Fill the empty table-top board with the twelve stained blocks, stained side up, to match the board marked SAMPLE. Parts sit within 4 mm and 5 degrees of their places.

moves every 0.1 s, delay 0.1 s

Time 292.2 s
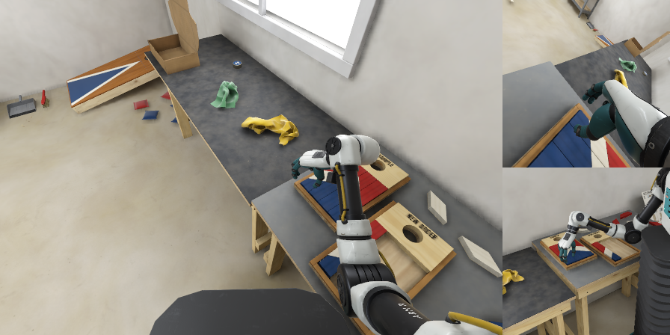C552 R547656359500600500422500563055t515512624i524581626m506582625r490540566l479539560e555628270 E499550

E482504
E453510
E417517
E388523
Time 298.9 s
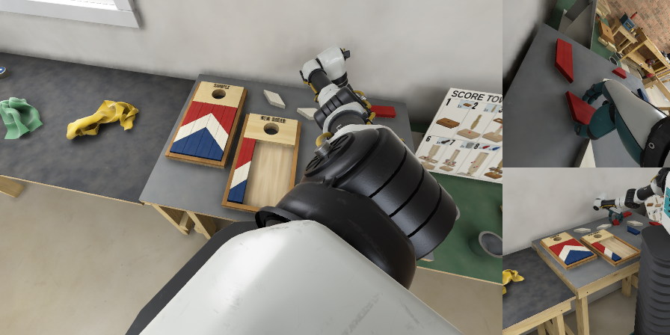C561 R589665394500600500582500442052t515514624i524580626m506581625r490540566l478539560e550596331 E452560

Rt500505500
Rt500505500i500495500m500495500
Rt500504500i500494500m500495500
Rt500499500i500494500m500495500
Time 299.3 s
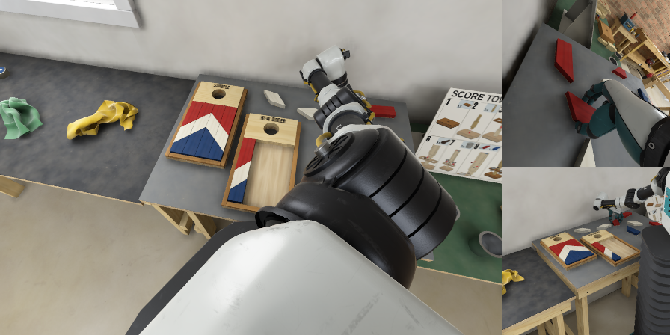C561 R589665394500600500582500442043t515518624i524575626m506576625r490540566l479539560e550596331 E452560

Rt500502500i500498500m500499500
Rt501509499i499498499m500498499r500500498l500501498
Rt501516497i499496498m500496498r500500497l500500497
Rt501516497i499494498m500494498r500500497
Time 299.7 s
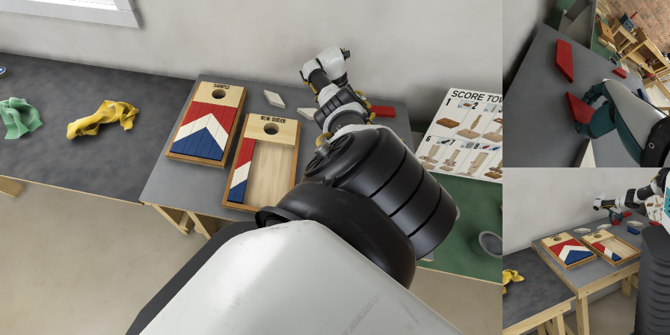C561 R589664394500600500582500442041t515518625i524574626m506574625r490540565l479539559e550596331 E452560

Rt501515497i500491499m500492498r500500497l501500497
Rr500500497
Rr500500497l501501498
Rr500500497l500500498
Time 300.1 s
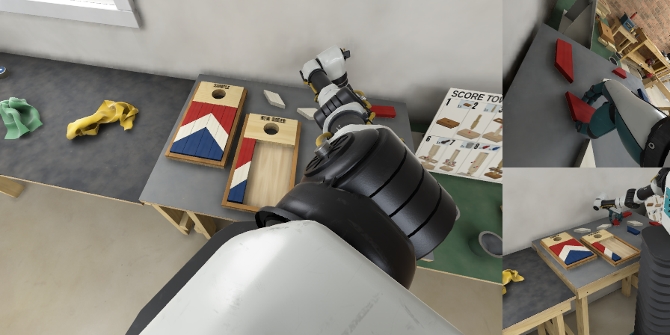C561 R589664394500600500582500442039t515519624i524573626m507574625r490540561l479539555e550596331 E452560

hold
Rm499493498r500501497l500500498
hold
R499496496
Rr499501499l500501499
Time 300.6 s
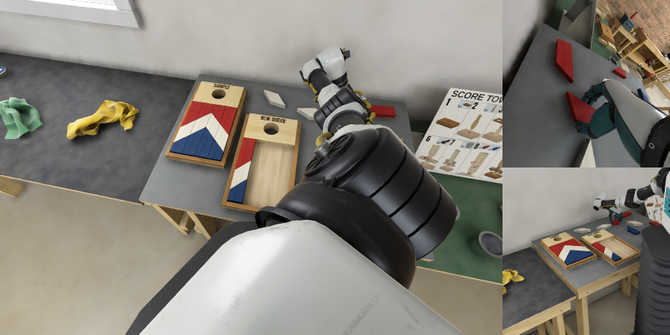C561 R589664394500600500582500442039t515519624i524573626m506574625r490541558l479540553e550596331 E452560

hold
hold
R499490497r500501499l500501499
R499481497
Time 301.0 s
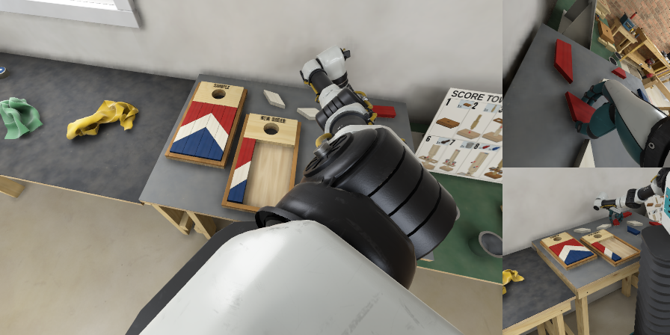C561 R589664394500600500582500442039t515519624i524573626m506574625r490541557l478541552e551596330 E452560

R499473497500499500500
R497471496500498500500
R493475495500496500500
R488481495500493500500
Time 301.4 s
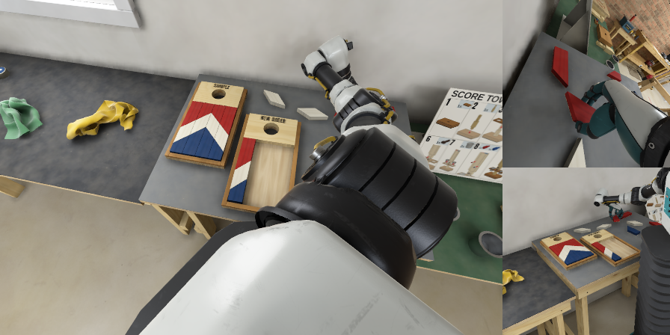C561 R588656394500600500583500444039t515519624i524573626m506574625r490542556l478541551e560594328 E452560

R476488493500485500500
R465494490500478501500
R455497487500471501500
R446498485500465501500
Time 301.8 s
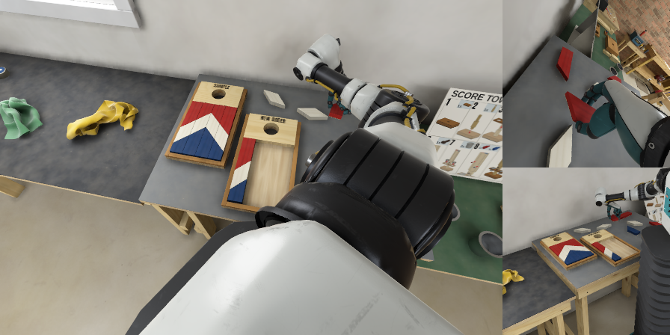C561 R579652392500600500592500462039t515519624i524573626m506574625r490542556l478541551e571590323 E452560

R438498484499459500500
R435499483499456500500
R436499483499455501500
R437499483500455501500
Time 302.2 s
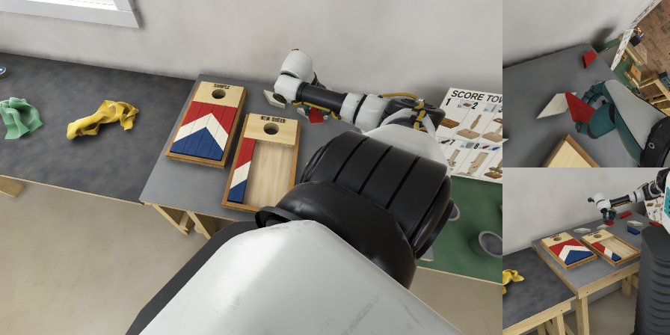C561 R556652387501600500599499514039t515519624i524573626m506574625r490542556l478541551e577590318 E452560

R439499483500455501500
R440499483500455501500
R441499484500455500500
R443499483500455500500
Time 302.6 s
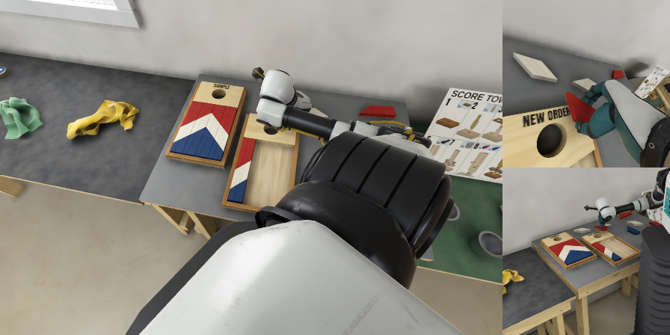C561 R534652381500600499575500566039t515519624i524573626m506574625r490542556l478541551e575601310 E452560

R444499483500455500500
R447499483500454501500
R448500483500454501500
R450500483500455501500
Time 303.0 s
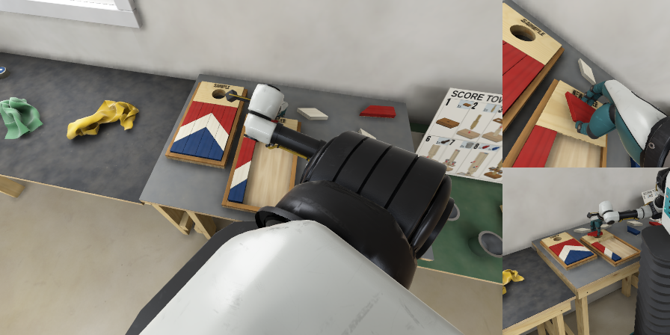C561 R514652376501600499526500597039t515519624i524573626m506574625r490542556l478541551e570612301 E452560

R451499483500455501500
R452499483500455501500
R454499482500455501500
R455499482500455501500
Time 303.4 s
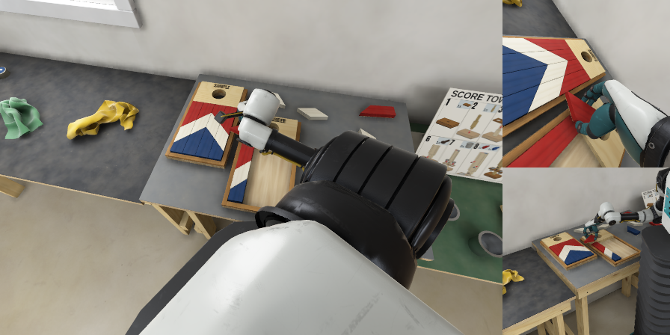C561 R498652371501600500475500597039t515519624i524573626m506574625r490542556l478541551e566616297 E452560

R456499482500454500500
R459500483499454500500
R460500482499455500500
R462499482499455501500
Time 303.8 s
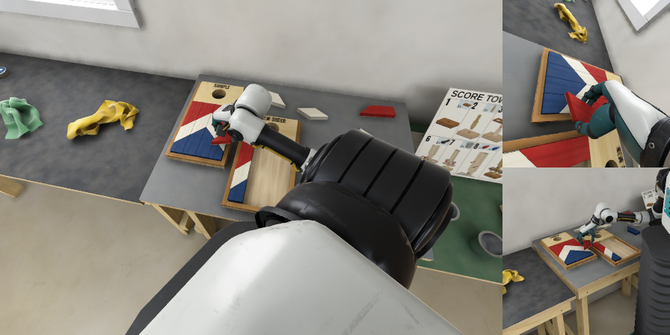C561 R480652364501600501421500561039t515519624i524573626m506574625r490542556l478541551e560619298 E452560

R463499481499454501500
R466499482499454500500
R467499482499455500500
R468499481499454500500
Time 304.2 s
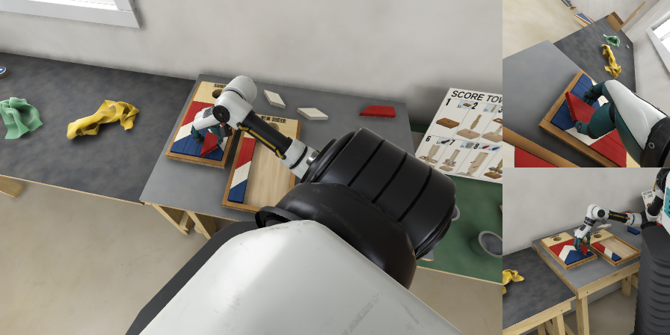C561 R467652358501600501400500508039t515519624i524573626m506574625r490542556l478541551e548622303 E452560

R471499482499457500500
R479498486499467500500
R487498491500479500500
hold
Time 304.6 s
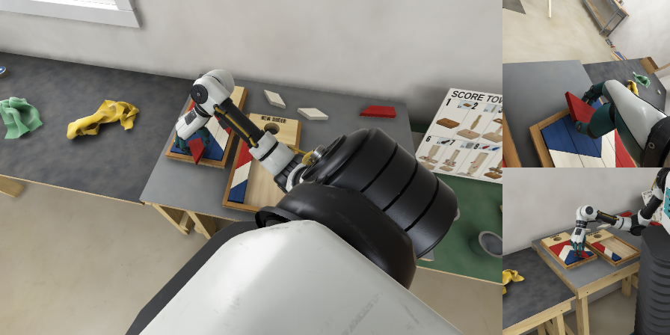C561 R458652352500600500407500462039t515519624i524573626m506574625r490542556l478541551e529623307 E452560

hold
R500498499499500500500
hold
R499498499500500500500
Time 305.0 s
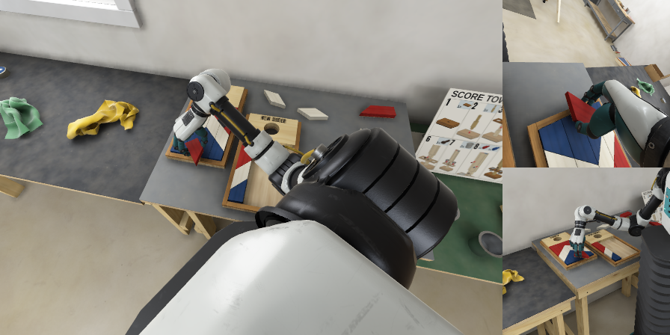C561 R456652352500600500411500454039t515519624i524573626m506574625r490542556l478541551e526623307 E452560

Rt502515497i498491498r500501499
hold
B501501496
B503503486
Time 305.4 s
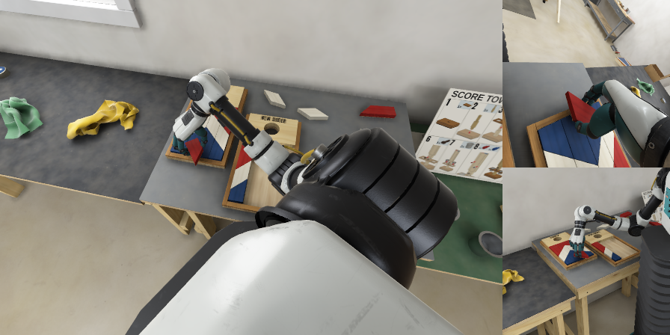C561 R456652352500600500411500454039t516519624i523573626m506573625r490543556l478542551e526623307 E452560

B505507473
B507510461
B510513449
B512515439
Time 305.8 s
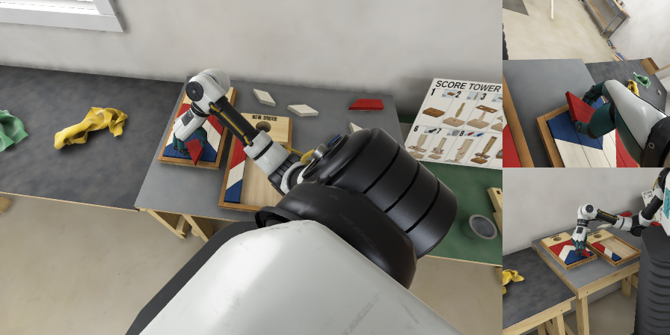C561 R456652351500600500411500454039t516519624i523573626m506573625r490543556l478542551e524623308 E452560

B514517431
B515518425
B516519421
B516519419
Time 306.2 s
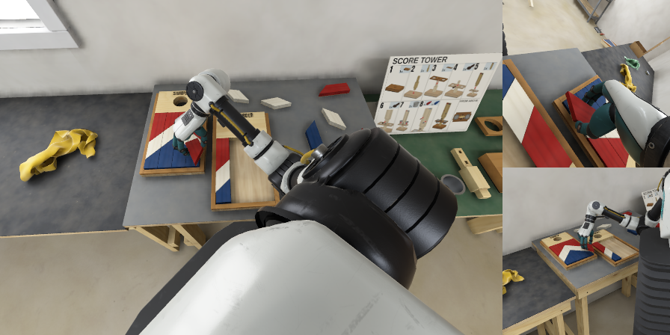C561 R456652352500600500411500454039t516519624i523573626m506573625r490543556l478542551e525623308 E452560

R500499499t500515497 B517520419
B516519422
B515518428
B513516434
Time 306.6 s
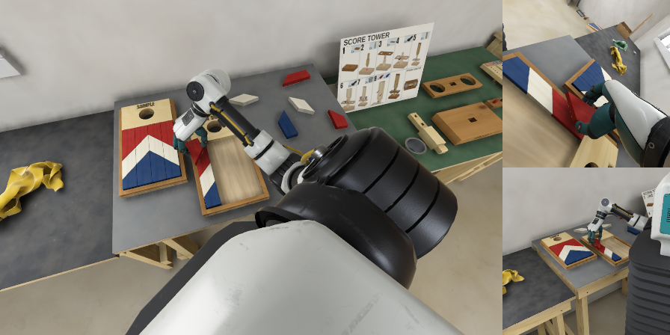C561 R456652352500600500411500454039t515519624i523573626m506573625r490543556l478542551e525623309 E452560

B511514442
B509511454
B507509465
B504505478
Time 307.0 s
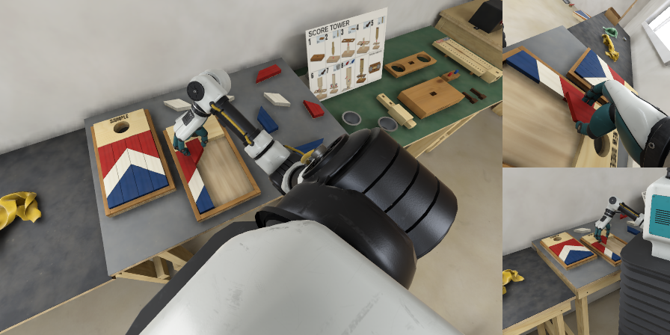C561 R456652352500600500411500454039t515519624i523573626m506573625r490543556l478542551e526623308 E452560

hold
hold
R501498499
hold
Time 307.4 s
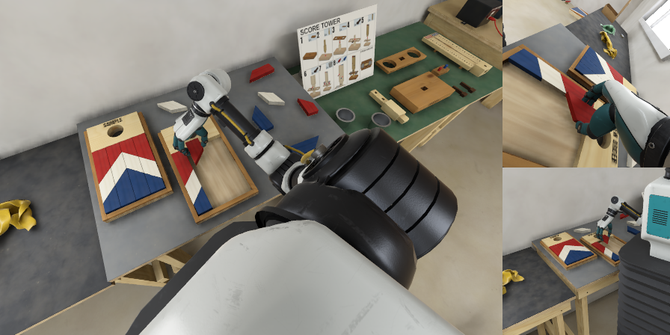C561 R456652352500600500411500454039t515519624i523573626m506573625r490543556l478542551e526623307 E452560

hold
hold
hold
hold
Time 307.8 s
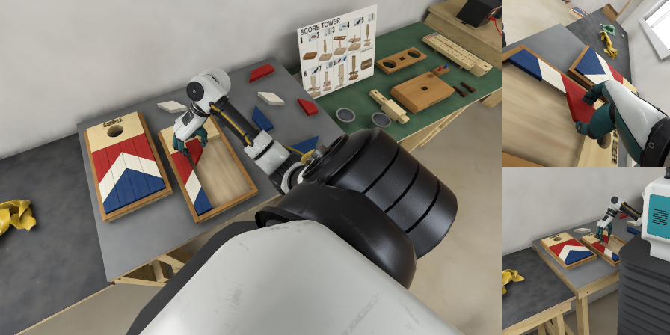C561 R456652352500600500411500454039t515519624i523573626m506573625r490543556l478542551e526623307 E452560

R500499499
R497504499501500501500
R495509498501501502500
R495513498
R498511498
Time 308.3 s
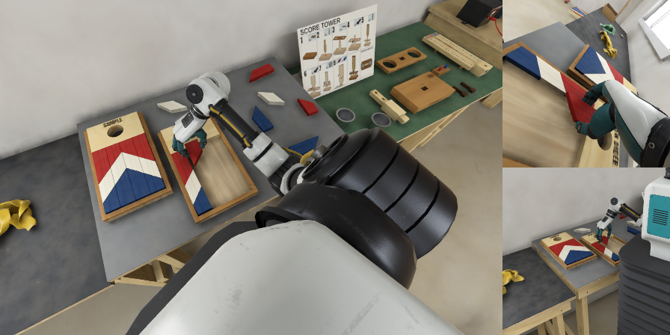C561 R455655351499600501411499455039t515519624i523573626m506573625r490543556l478542551e525624306 E452560

R495508499
R493504500500500501500
R494502501497500505500
R500503502495500510500
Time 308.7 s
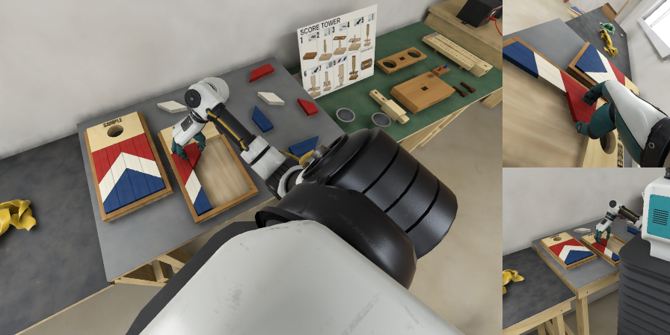C561 R453658352498600501411498455039t515519624i523573626m506573625r490543556l478542551e523625305 E452560

R505504502493500514500
R506503502493500515500
R504502501495500510500
hold
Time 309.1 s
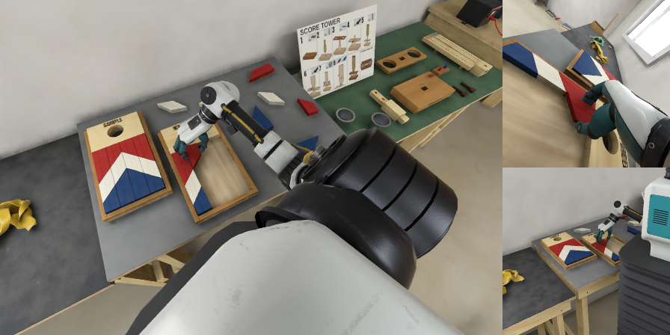C561 R454659352481598492413480456039t515519624i523573625m506573625r490543556l478542551e531623308 E452560

hold
R499499499500500500500
hold
hold
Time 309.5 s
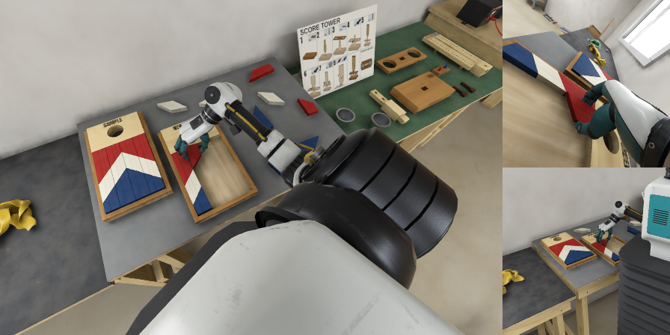C561 R454660352479597491413477456039t515518624i523573625m506573625r490543556l478542551e533622309 E452560

Rt501508499i500496499m500497499
Rt500499500i500499500m500499500
Rt500498500i500502500m500502500
Rt500496500i500504500m500504500
hold
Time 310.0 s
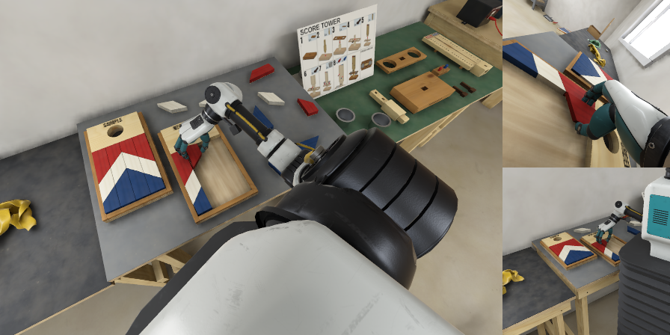C561 R454660352479597491413477456043t515516624i523574625m506575625r490543556l478542551e533622309 E452560

Rt500499500i500503500m500503500r500499501l500499501
Ri500502500r500499502
Rr500500505l501498505
R499495499501500498500t500499500i500502500m500502500r500499504l501499504
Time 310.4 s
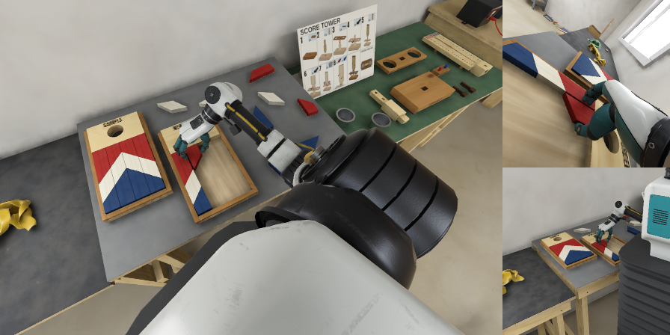C561 R454660352479597491413477456049t515515624i523578625m506578625r490542557l478541552e533622309 E452560

R499489498503500494500r500499507l501498504
R498482502505502488500t500497500i500503500m500503500l500500504
R498479509507507483500r500499504
R500481524506515484500r500500502l500500502
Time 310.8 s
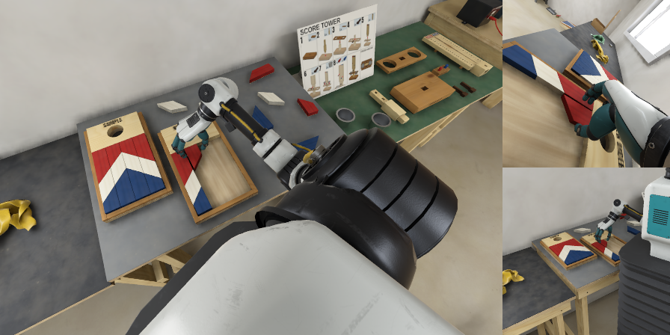C561 R454656353488599495411487457053t515513624i523581625m506581625r490541564l479539558e531622308 E452560

R504489541503525490500
R508496555501533496500
R510499561500536499500
R510498562501537500500
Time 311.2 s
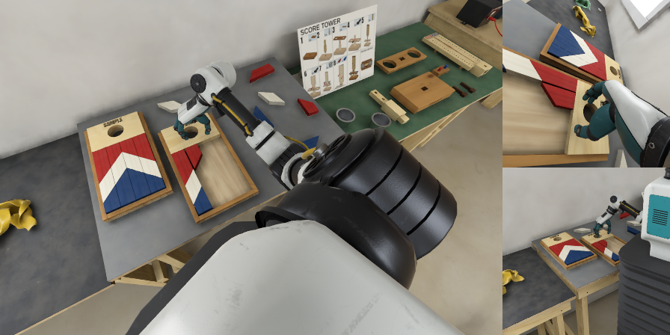C561 R456653369500600499401500488055t515512624i523581625m506582625r490541566l478539559e526620312 E452560

R509498561501537500500
R508498560501537500500
R508498560501537500500
R508500561502537500500
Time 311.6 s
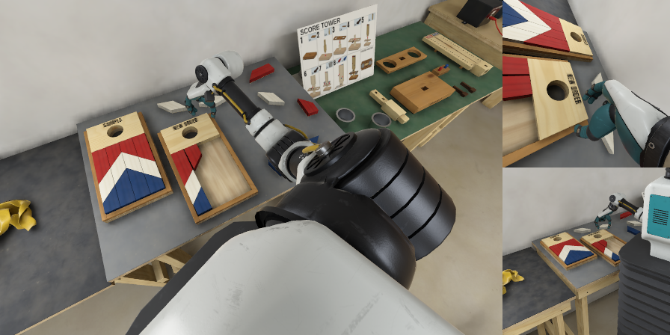C561 R460653392500600499406501535055t515512624i523581625m506582625r490541566l478539559e524616318 E452560

R509503562502538500500
R508507553501533500500
R505507538501524500500
R502506520501514500500
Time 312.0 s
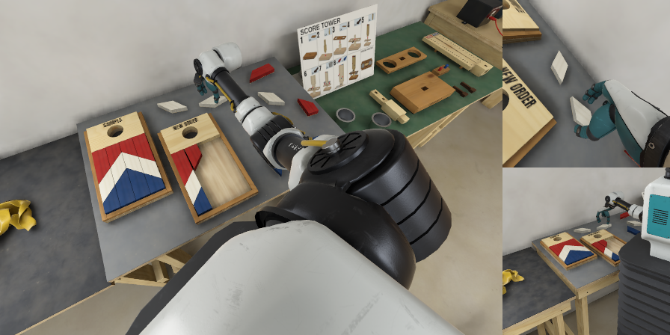C561 R464655414500600498431501572055t515512624i523581625m506582625r490541566l478539559e515609324 E452560

R501502508
hold
hold
hold
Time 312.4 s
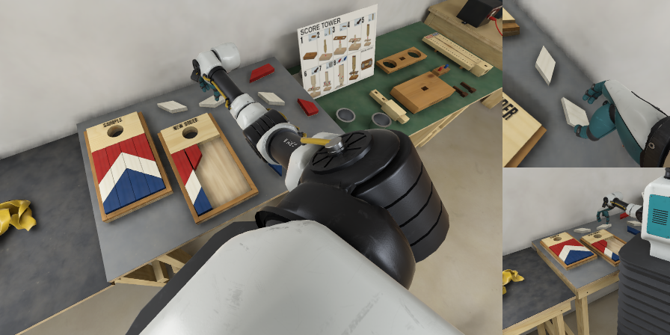C561 R464656418500600499437500578055t515512624i523581625m506582625r490541566l478539559e511606326 E452560

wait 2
R500499499
R501499500
R501499500
hold
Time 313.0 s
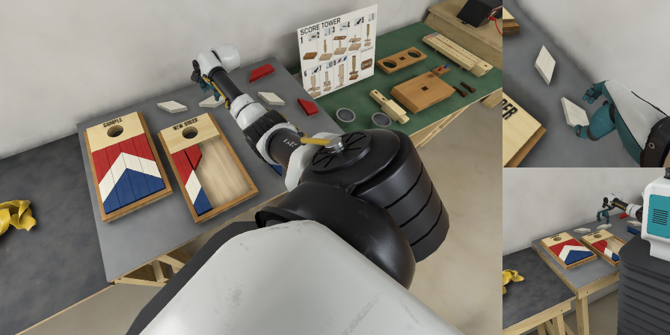C561 R464657418500600499437500578055t515512624i523581625m506582625r490541566l478539559e511606326 E452560

hold
hold
R501505498
R501512497501501500500
R500518497
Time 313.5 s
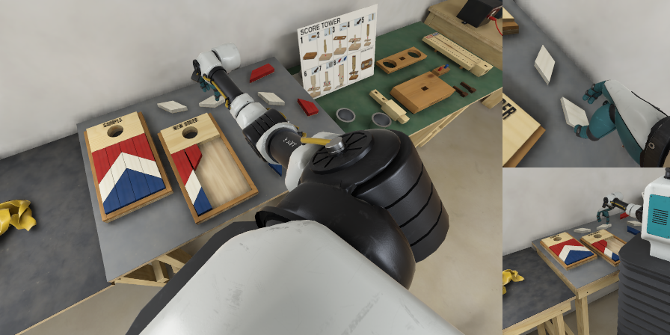C561 R465657418500600500437500578055t515512624i523581625m506582625r490541566l478539559e511606326 E452560

R499516498t501502500i500499500m500499500
R499511499t501507500i500497500m500497500r500500499
R500506498t500502500i500499500m500499500r500499500
Rt500499500
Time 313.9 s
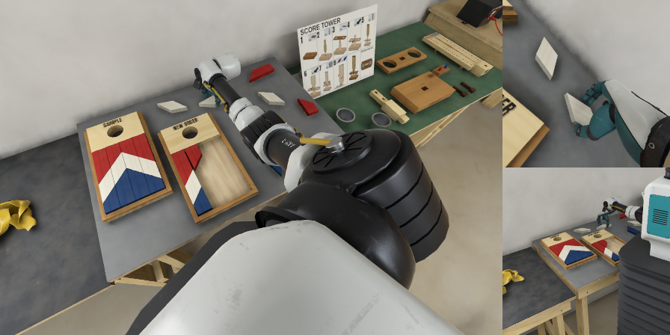C561 R465664418500600500438500578051t515514624i523580625m506581625r490541566l478539559e509606325 E452560

Rr500500501
hold
Rt500505500i500495500m500495500
R500498499
